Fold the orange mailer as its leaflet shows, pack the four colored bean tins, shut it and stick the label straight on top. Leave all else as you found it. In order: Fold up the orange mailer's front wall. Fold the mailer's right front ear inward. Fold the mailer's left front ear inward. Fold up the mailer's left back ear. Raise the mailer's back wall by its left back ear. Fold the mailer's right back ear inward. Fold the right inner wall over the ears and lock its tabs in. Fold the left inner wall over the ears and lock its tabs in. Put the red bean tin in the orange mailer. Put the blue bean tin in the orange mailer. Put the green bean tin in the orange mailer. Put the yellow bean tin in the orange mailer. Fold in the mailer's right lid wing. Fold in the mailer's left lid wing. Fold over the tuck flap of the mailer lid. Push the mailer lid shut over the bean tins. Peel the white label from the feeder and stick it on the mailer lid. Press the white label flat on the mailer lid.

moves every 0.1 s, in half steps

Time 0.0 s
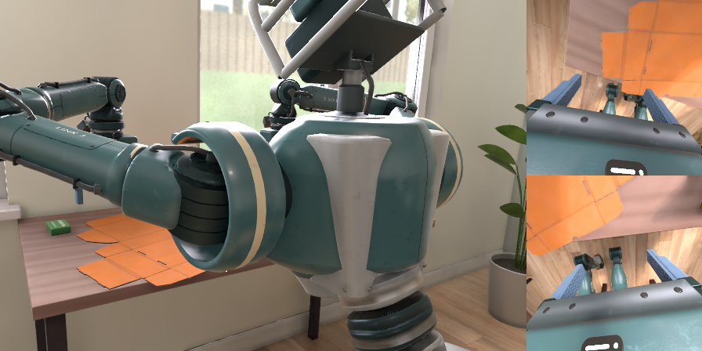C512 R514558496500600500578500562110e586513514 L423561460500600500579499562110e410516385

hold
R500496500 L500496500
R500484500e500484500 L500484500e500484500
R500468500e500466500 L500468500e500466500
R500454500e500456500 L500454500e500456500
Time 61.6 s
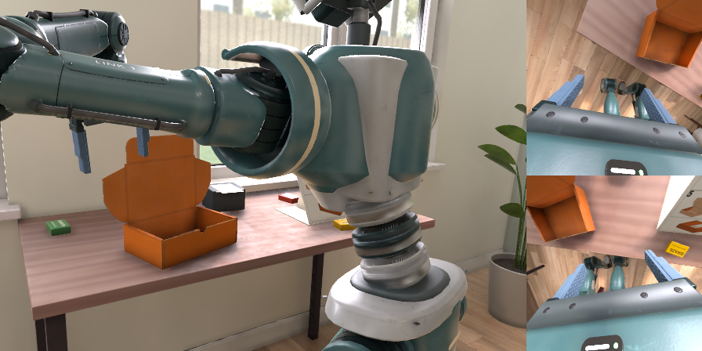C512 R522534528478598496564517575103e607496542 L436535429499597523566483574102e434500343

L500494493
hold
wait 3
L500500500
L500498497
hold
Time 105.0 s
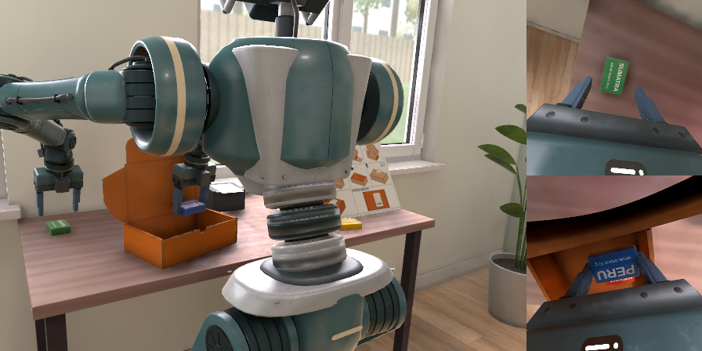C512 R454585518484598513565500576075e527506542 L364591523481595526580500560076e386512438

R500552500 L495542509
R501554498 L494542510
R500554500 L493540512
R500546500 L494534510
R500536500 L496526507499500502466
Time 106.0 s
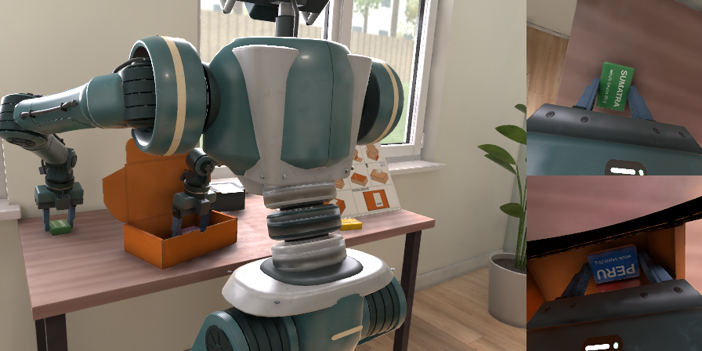C512 R454603518484598513565500576084e524518540 L362602526480595526580500560050e390520445

hold
hold
R500470500 L507472492
R500436500 L510444480
R500406500 L495426455497506498500
R506396501500500500519 L481428432489514495500e473450437
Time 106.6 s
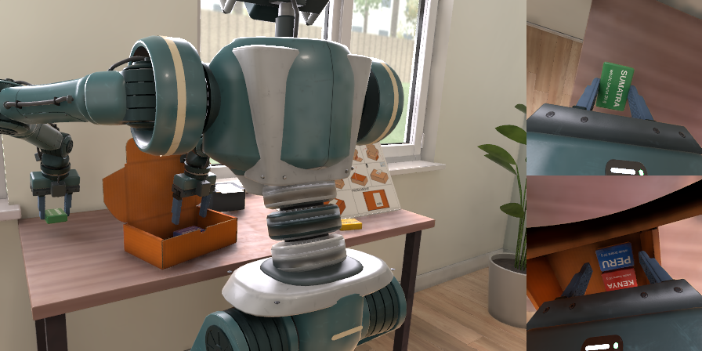C512 R454588518484598513565500576084e526510541 L362590519481595524582501558050e385514437

R535418507500504500500 L472432415484520495500
R570452517500510500500 L472438403483522494500
R597482526500512500500 L485446395481524493500
R611502530501514498500 L500450392482524491500
R613510529501516498500 L526458396485524491500
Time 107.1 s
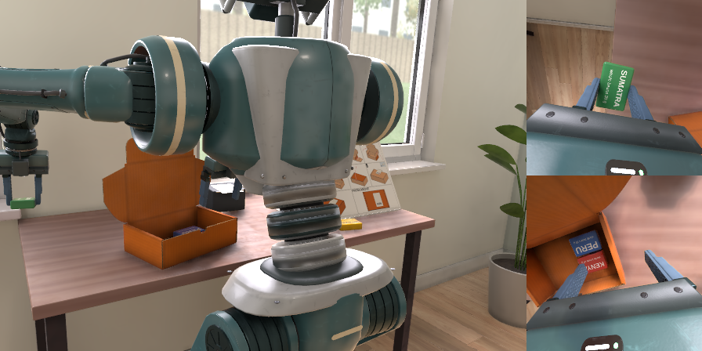C512 R477579524486598515573500569103e546502547 L358575492491599512592504539050e380505415

R613510529500516500500e611496502 L549464401485526491500
R616510529498516499500e619494493 L570466412486526492500
R618510530498516499500 L586466424489524491500
R616512529501514498500 L597466437494522491500
R613510529501514498500 L603464450495520492500
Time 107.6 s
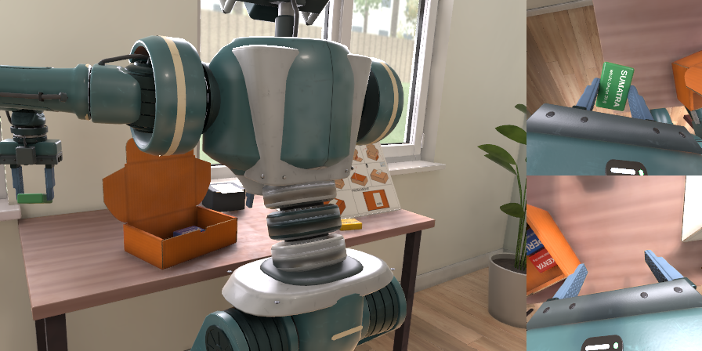C512 R509582531488598517582500557103e580503543 L380565470499600504599500517050e382503394

R615510530500516500500 L606460464495520492500
R617510531500516500500 L607454474496520491500e505488484
R616510529499516497500 L607450486498520492500e500484500
R616510529499516497500 L608446496500520493500e497478517
R616510529500516500500 L605444505502520492500
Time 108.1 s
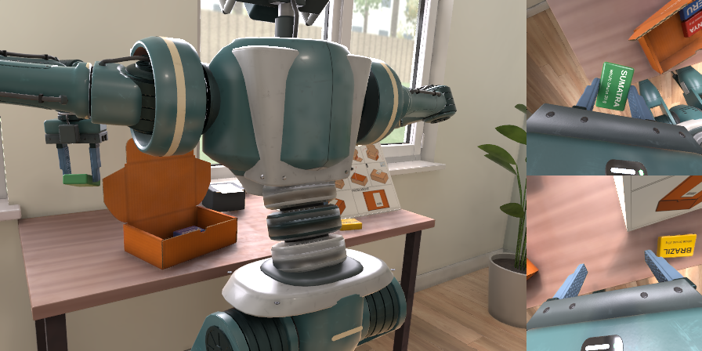C512 R541584540490598518590500545103e614507521 L409552466506600503600494499050e383500391

R615510530500516500500 L604444514504522493500
R616510529501516498500 L603444523504524493500
R612510528501514498500e544514400 L600448535507526492500
R591508523500512500500e528512423 L599464549511530493500
R565506516500510500500e516506451 L596486558516534493500
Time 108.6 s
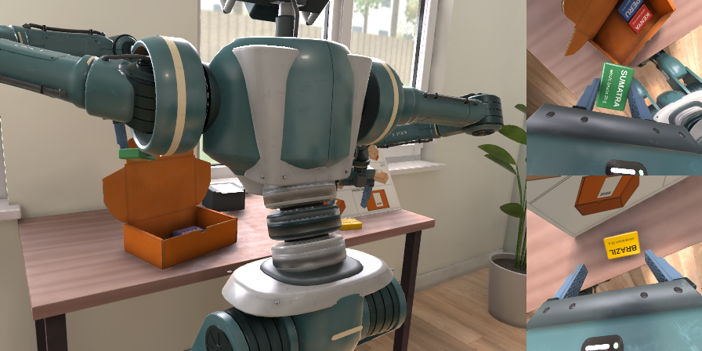C512 R569587547492598520595501532103e629511493 L437539475512599508596490473050e382490409

R533504508e507504476 L576530560519536493500
R510500503 L553570558519536495500
L533598546520534498500
L519610535519528500500
L508614526516524500500e497556517
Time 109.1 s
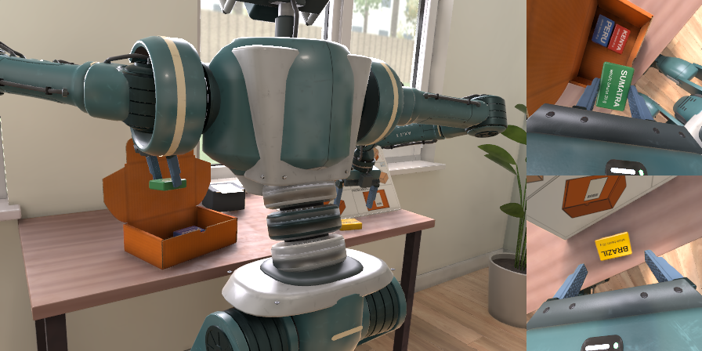C512 R572587547493598520595500531103e630512490 L448562487519596520583495444050e382498425

L503612523514522499500e499552513
L500592516512518500500
L498568511508512502500
L500538504503506502500
hold
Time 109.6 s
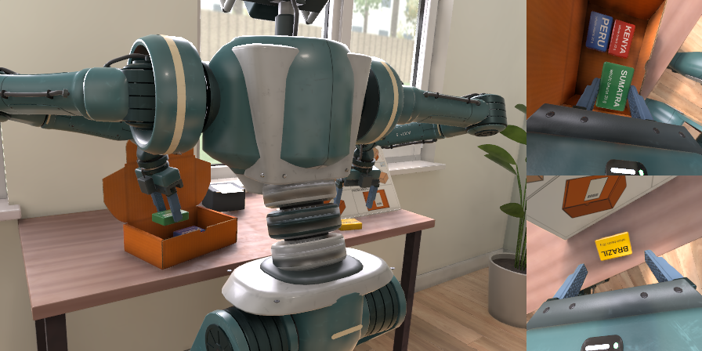C512 R572587547493598520595500531103e630511490 L448580490521595525576500435050e382508428

hold
hold
hold
R499514506 L500516500
R497530512500498500500 L502534501
R497538517500496500500 L504548500
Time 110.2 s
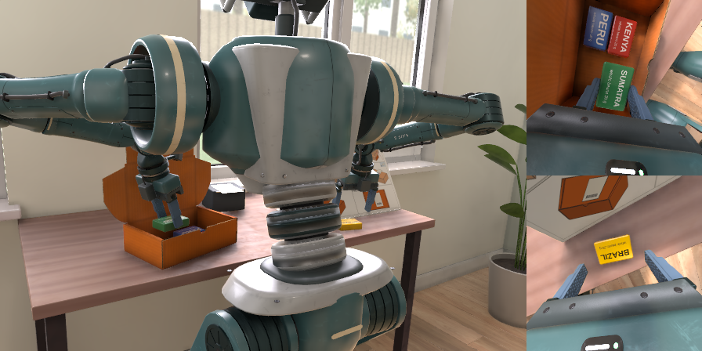C512 R571591549493598520595500532103e630511493 L449585490521595524576500435050e383510429

R498542515 L503552499
R497544512e487486541 L501554498
R495542511e484486542 L500554500
R495536509 L499546502
R499528506500500500464 L500534500
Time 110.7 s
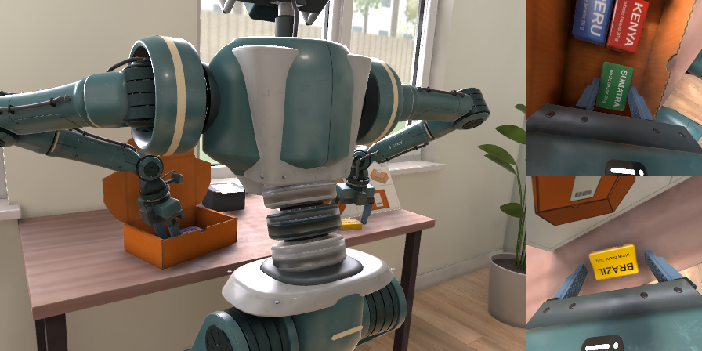C512 R570602552493598519594500533103e626509503 L449599490521595524576500435050e384518431

R501516503 L501524498
L500518500500502500510
L500510500500502500509
hold
hold
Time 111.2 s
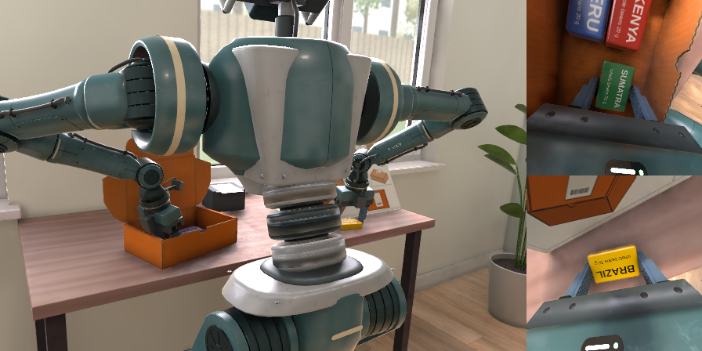C512 R571604552493598519594500533075e625509504 L449602490521595524575500434059e385521431

hold
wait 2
R501470494 L500468500e495480497
R498442487 L500434500e491462492
R467434482500496500500 L501408498e488446488
R428442480499490502500 L498396499500496500481e493442489
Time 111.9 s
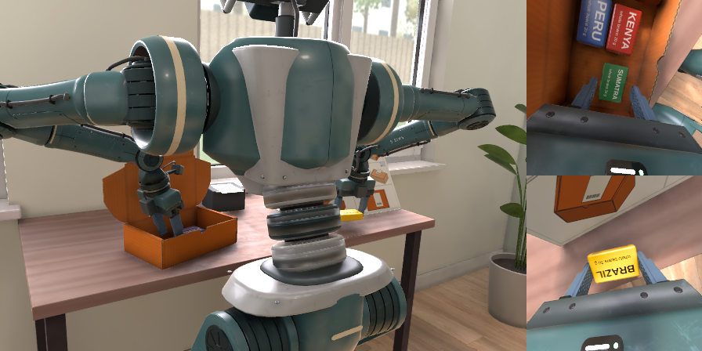C512 R568594550493598519594500534075e627508499 L449589490521595525575500434059e383513430

R403454478499488502500 L494418499498482503500
R394464478499488502500 L487450494494464506500
R391468476499488502500 L482474491492452505500
R390470473499488502500 L481486489491448504500
R389470470498488503500 L482490484489446503500
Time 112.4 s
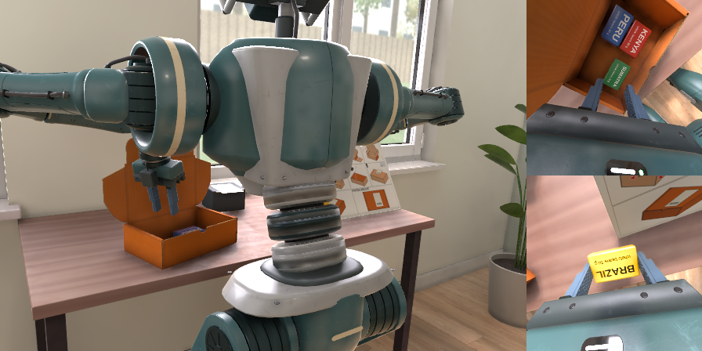C512 R542584544490598518590502543075e615508519 L446576489511596525591501459040e382507429

R390470468498488503500e417484586 L483490482488446500500
R391470467501488503500e403480579 L482490480487444494500
R393472465502488501500e393482573 L480490476486446492500
R393474461499488502500e390488562 L482490472486448489500
R392476458499488502500e382486552 L483486471485448486500
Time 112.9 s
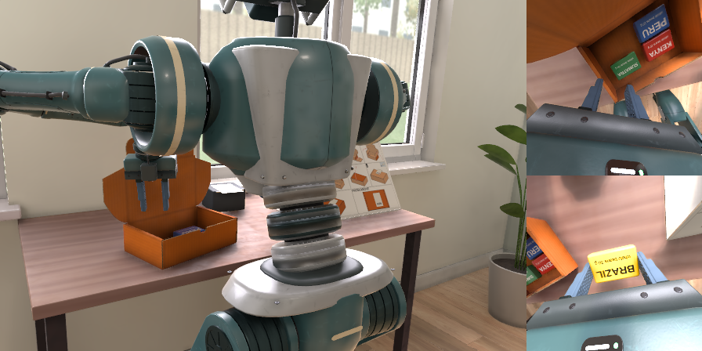C512 R509575534486598516584503554075e588504540 L440573482504599515599494515040e382506426

R393480453500488500500e374488542 L482484468484448483500
R393486453502488501500e372492530 L482482468484450481500
R395492450502488501500e376498518 L485480467486452477500
R396496448500488500500e375502506 L485478467485452475500
R395502445500488500500e377502495 L485474467485452475500
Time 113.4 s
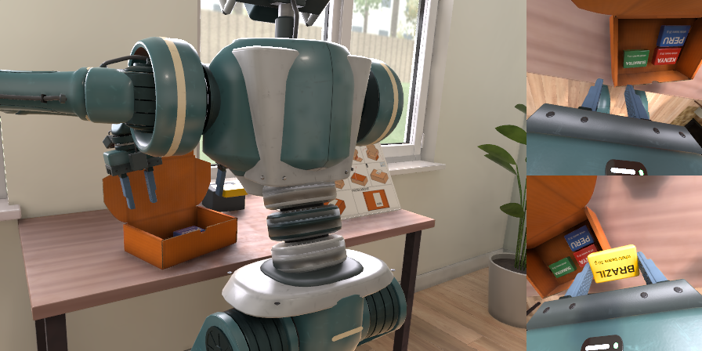C512 R480572520485598514577503563075e552502547 L435567473519598505578482561040e380505410

R400510446502488501500 L485472470486456473500e504498432
R400514446502486501500 L488466474487456471500e507496434
R398518448501486498500 L487462478487456471500e511494436
R400524449501488498500 L487464483486456468500
R404526451500488500500 L486460489486454468500
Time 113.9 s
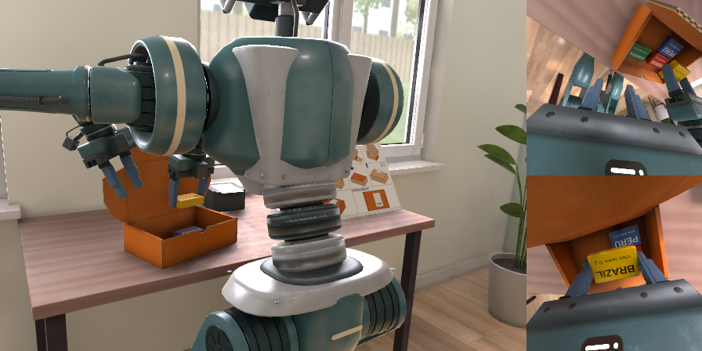C512 R452577505485598514569501572075e520505539 L431558467544590506538476589040e382505392

R422522459500490500500 L487460494488456469500
R445516471502494501500 L486460501491456469500
R472508485502496501500 L483462508491454469500
R492502498 L481466516490454470500
L477472523492454471500
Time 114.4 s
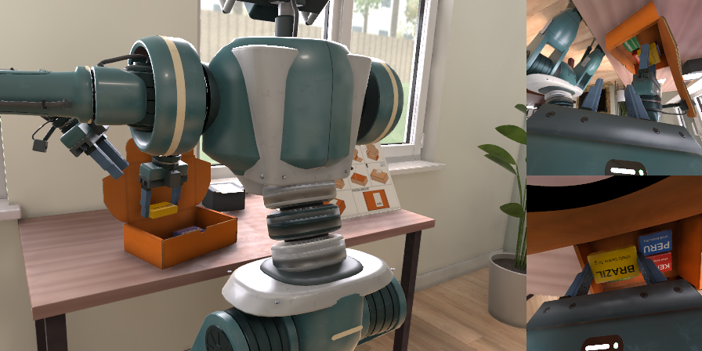C512 R439581498484598514565500576075e508509531 L427547468563575521489481598040e386505381

L473480528493452473500
L468488534494450475500
L462496540496450476500
L457504544497450477500
R500500500 L454510545497450482500
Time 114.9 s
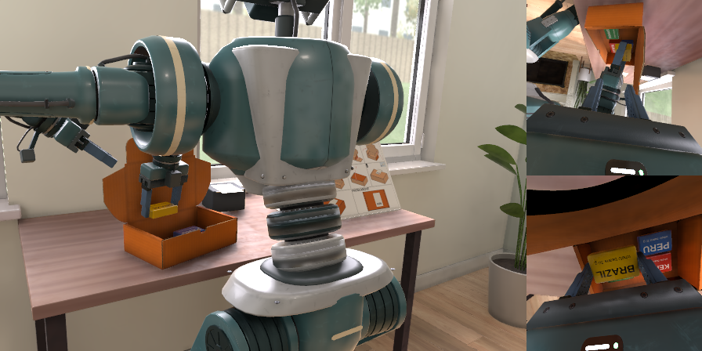C512 R439581499484598514565500576075e508509531 L417544478563561548443494582040e388506376

L461512537498458487500
L470510526500470493500
L484506514500484496500
L495502504
hold
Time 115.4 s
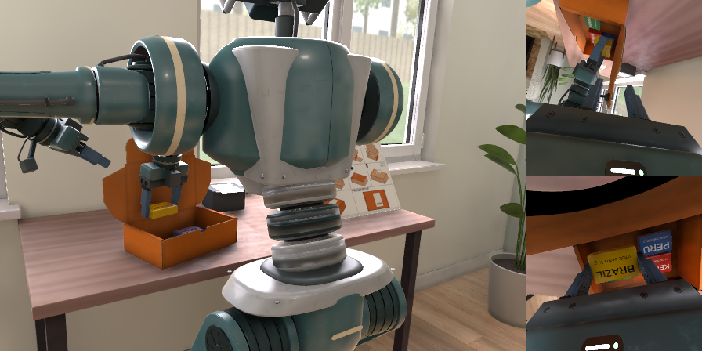C512 R439581499484598514565500576075e508509531 L410546484554557562425500566040e388507375

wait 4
L503500499
hold
hold
hold
R500516500
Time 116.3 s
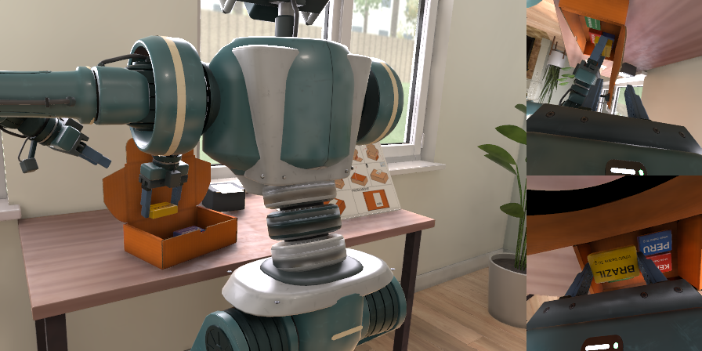C512 R439581499484598514565500576075e508509531 L410546484554557562425500566040e389507375

R500534500
R500548500
R500552500
R500554500
R500554500
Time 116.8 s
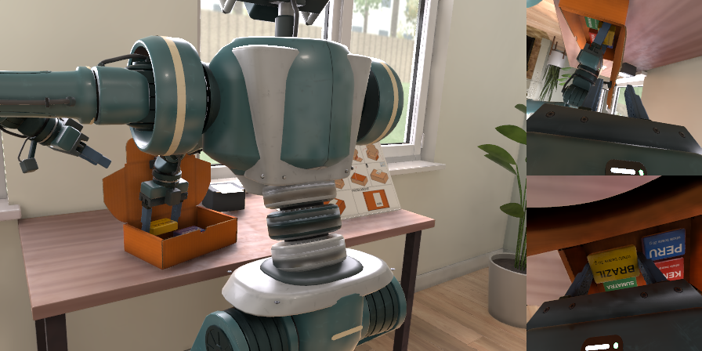C512 R439593499484598513565500576075e507516530 L410546484554557562425500566040e389507375

R500546500
R500534500
R502524501
R500518500500500500510
R500510500500500500509
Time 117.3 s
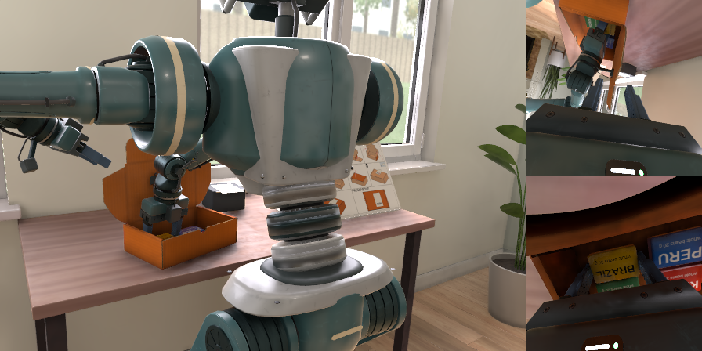C512 R439603499484598513565500576078e507521528 L410546484554557562425500566040e389507375

R500502500
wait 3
E503505
E508516
E513525
E511522
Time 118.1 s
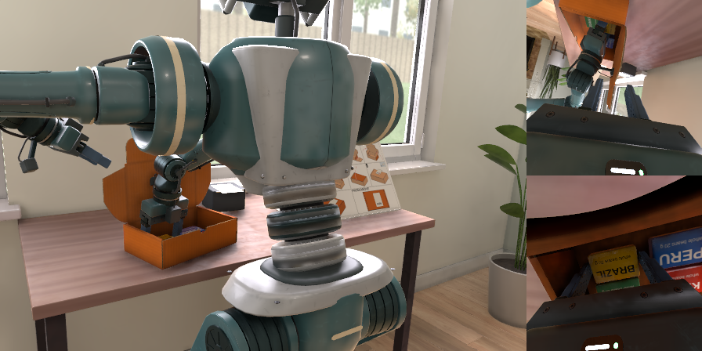C512 R439603499484598514565500576084e507521528 L410546484554557562425500566040e389507375

hold
hold
hold
hold
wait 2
R500472500
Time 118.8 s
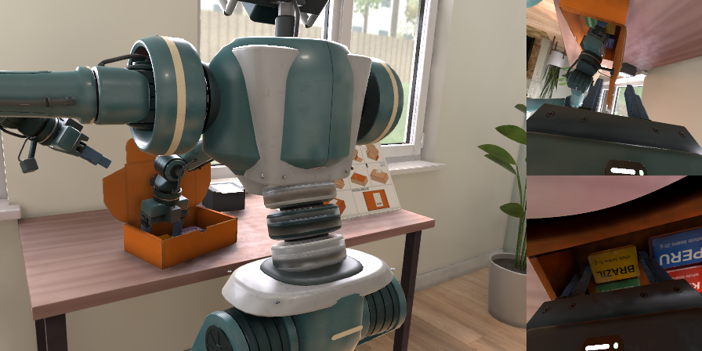C512 R439603499484598514565500576084e507521528 L410546484554557562425500566040e389507375

R500438500
R500410500 L500498500
R507400500498502499463 L502500504
R532410507495510494500 L515504517
R562428516489522488500 L527510531
